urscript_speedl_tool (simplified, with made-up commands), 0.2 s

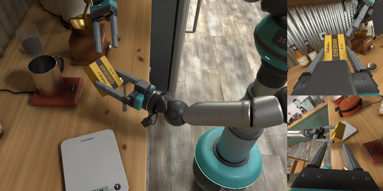R -113 506 619, 10 52 -85, -86 48 19, 53. L -104 546 521, -84 -2 53, 52 20 83, 70. Camera 732, 0 77 64, 100 0 0

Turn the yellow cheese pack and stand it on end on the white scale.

right: speedl(in_tool([0.047, 0.035, 0.027, 0.16, 0.22, 0.64]), a=5)
right: rq_move(86)
left: speedl(in_tool([0.000, 0.000, 0.000, 0.00, 0.00, 0.00]), a=5)
left: rq_move(47)
